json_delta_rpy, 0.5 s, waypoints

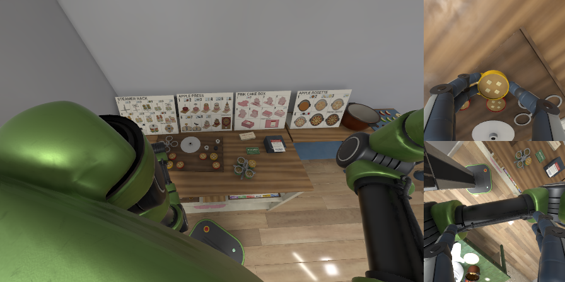R 274 -202 1500, 0 0 -100, 100 0 0, 126, tips 0 -75 146, 12 74 147, -12 74 147. L 285 557 872, 0 1 -100, 25 97 1, 43, tips 0 30 145, 12 -30 147, -12 -30 147. Base. Head 33 54. Camera 95 41 1706, 49 32 -81, 54 -84 0

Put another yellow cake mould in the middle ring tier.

{"right": {"position": {"x": 0.1, "y": -0.8, "z": -0.1}, "rotation": {"roll": 0.1, "pitch": 0.0, "yaw": 0.0}}, "left": {"position": {"x": 124.9, "y": -178.6, "z": 7.7}, "rotation": {"roll": -0.3, "pitch": -0.1, "yaw": -34.1}, "grip": 0.22, "thumb": {"thumb_x": 0.0, "thumb_y": -13.3, "thumb_z": -3.4}, "index": {"index_x": 0.0, "index_y": 9.8, "index_z": -1.8}, "middle": {"middle_x": 0.0, "middle_y": 11.7, "middle_z": -2.8}}}
